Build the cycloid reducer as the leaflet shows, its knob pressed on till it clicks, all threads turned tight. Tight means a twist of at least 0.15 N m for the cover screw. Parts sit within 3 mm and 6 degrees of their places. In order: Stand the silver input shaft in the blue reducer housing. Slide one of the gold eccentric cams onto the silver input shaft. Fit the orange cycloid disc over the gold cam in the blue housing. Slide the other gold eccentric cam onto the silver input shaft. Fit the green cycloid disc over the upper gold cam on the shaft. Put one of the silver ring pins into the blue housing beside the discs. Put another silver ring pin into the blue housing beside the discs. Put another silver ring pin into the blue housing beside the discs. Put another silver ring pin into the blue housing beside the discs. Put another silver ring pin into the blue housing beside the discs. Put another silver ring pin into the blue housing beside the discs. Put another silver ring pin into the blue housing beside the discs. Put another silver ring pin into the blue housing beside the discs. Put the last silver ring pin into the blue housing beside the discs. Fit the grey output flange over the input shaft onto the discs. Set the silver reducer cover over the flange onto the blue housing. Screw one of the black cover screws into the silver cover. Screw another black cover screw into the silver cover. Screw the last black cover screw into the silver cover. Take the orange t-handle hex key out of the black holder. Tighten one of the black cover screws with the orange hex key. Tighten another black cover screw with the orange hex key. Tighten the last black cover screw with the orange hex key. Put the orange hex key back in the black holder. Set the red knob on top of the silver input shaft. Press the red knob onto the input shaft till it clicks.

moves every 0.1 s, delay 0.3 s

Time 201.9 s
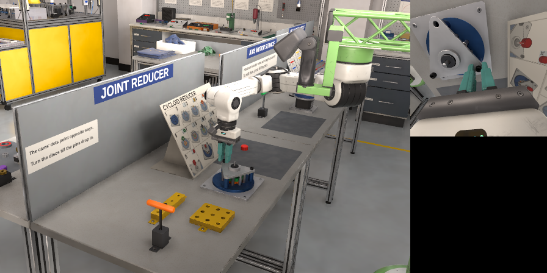C521 R527660604500600500406500535017e579596667

R501499500500438499500
R500500500500438500500
R500500500500437500500
R500500500500437500500e499494500
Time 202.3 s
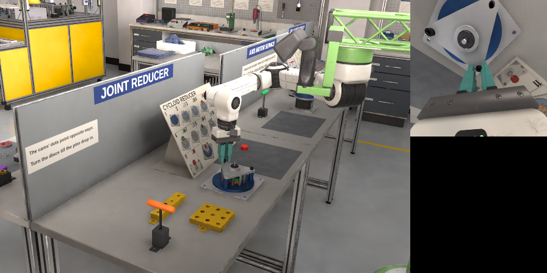C521 R527660604500600500414500449017e578592668

R500499500500438500500
R501500500500438500500
R501500500500440500483
R500500500500458500500
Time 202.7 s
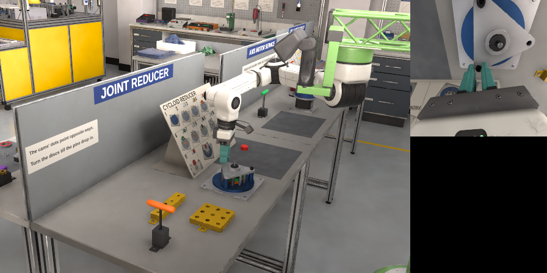C521 R527660604500600500486500401017e577587668

R500499500500480500500
R500499500500494500500
hold
R500500500
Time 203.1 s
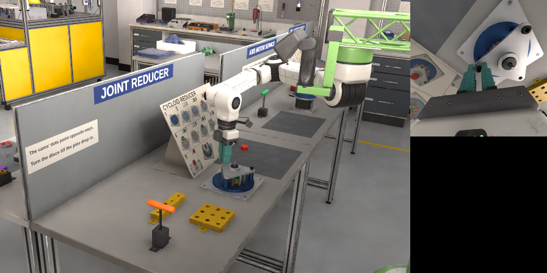C521 R527660604500600500553500415017e577584668

hold
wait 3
R500500500500525500500e501507500
R500500500500550500500
R500500500500561500500
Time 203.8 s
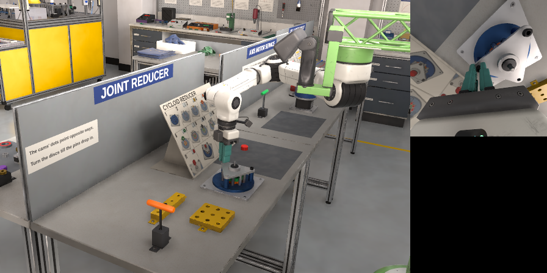C521 R527660604500600500555500417011e577584667

R500500500500562500500
R500500500500563500500
R500500500500563500500e503512501
R500500500500563500500
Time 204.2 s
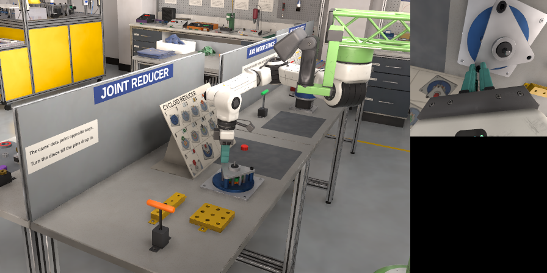C521 R527660604500600500492500400011e577587668

R500500500500563500500
R500500501500563500500
R500500501500562500500e503511500
R500500501500563500500
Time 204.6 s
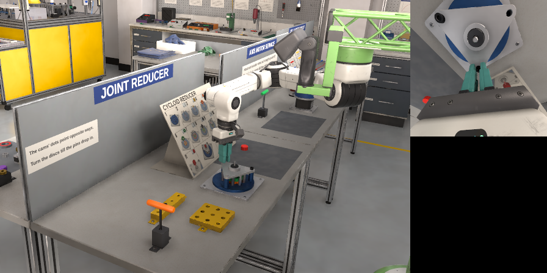C521 R527660604500600500417500444011e578591668

R500500501500563500500
R501500501500563500500e503513499
R501500501501563500500
R501500501501563500500
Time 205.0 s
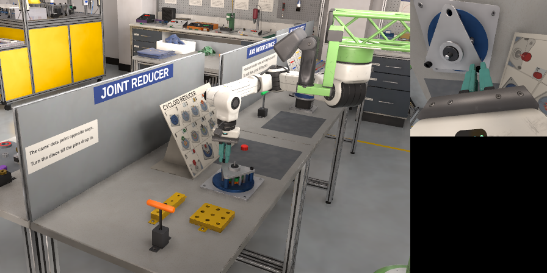C521 R527660604500600499405500530011e579595668

R501500501500562500500e503514498
R501500501500562500500
R501500500500563499500
R501500500500563499500e502517496
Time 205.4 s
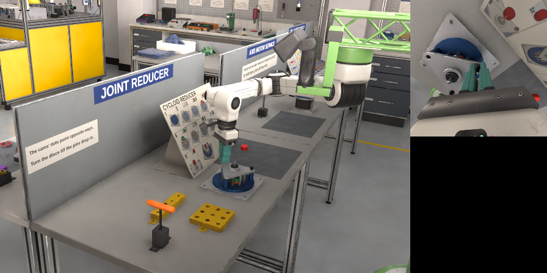C521 R527660604499600500464500593011e580600667

R501500500500563499500
R501500500500563500500
R501500500500563500500
R501500500500562500500e503521494
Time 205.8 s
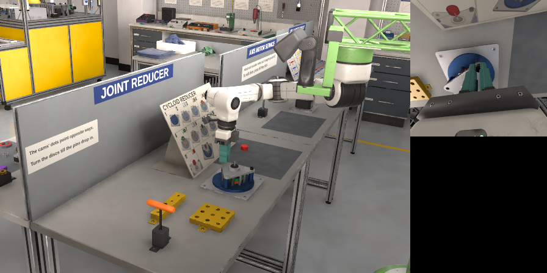C521 R527660604500600500550500587011e581606666

R501500500500562500500
R501500500499563500500
R501500500499559500510
R501500500500538500506
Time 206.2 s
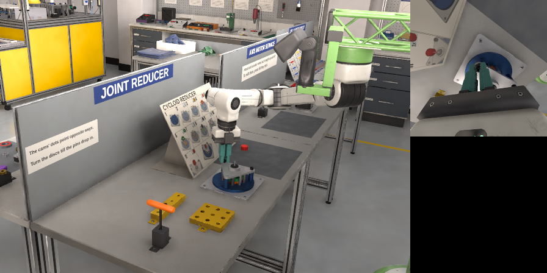C521 R527661604500600500599500515011e582614664

R500500500500515499500
hold
hold
hold
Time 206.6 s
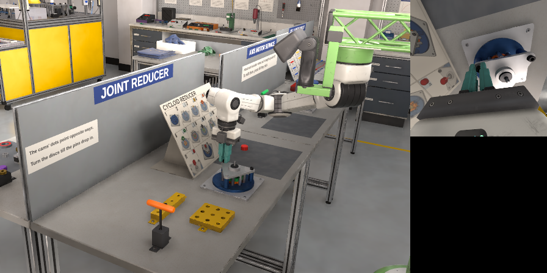C521 R527661604500600500587501451011e583621661

R501500499500496500500
R500500499500475501500
R500499500500452501500
R500499501500440500500
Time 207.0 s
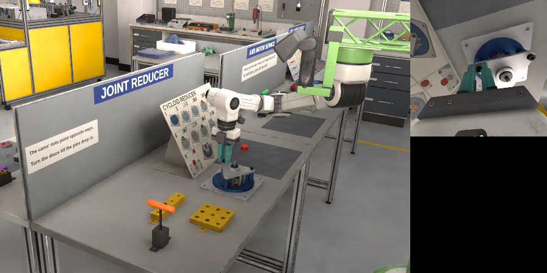C521 R527661604500600500587500450017e583621661

R500499500500438500500e497481506
R500500499500438500500
R500500500500438500500
R501500500500438500500
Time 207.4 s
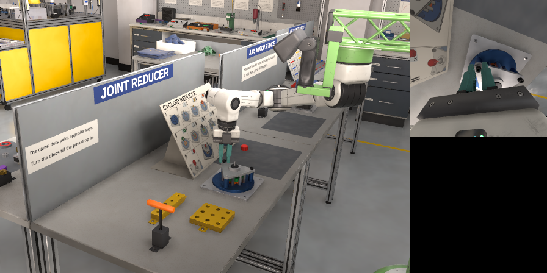C521 R527661604500600500599500515017e583615664

R500499500500437500500e498485504
R500499500500437500500
R500499500500438500500
R500500500500438500500
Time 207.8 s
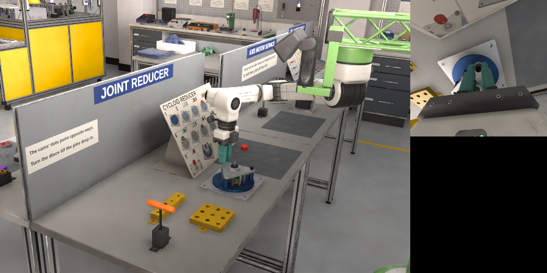C521 R527661604500600500551500586017e581607666

R500500500500438500500e498487502
R500500500500437500500
R500499500500437500500
R500499500500438500500e498488501
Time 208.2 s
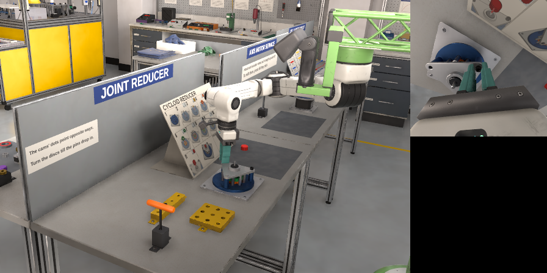C521 R527661604500600500465500594017e580601667

R501500500500438500500
R500500500500437500500
R500500500500437500500e498491500
R500499500500438500500
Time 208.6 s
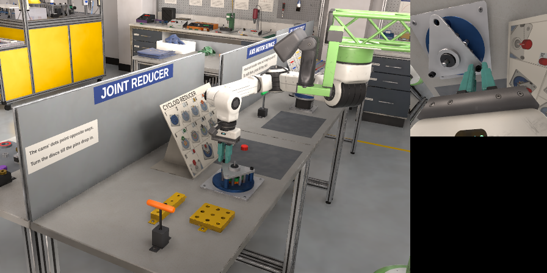C521 R527661604500600500405500532017e579595668

R501499500500438499500
R500499500500438500500
R500500500500438500500e500494501
R500500500500437500500
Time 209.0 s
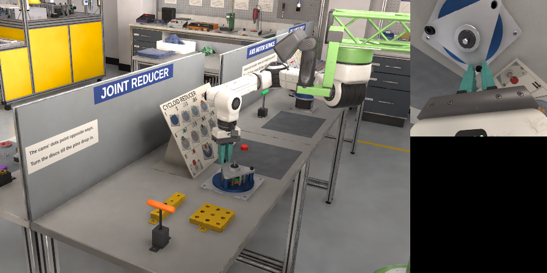C521 R527661604500600500416500446017e578591668

R500500500500437500500
R500500500500438500500
R500499500500442500483
R500499500500460500500
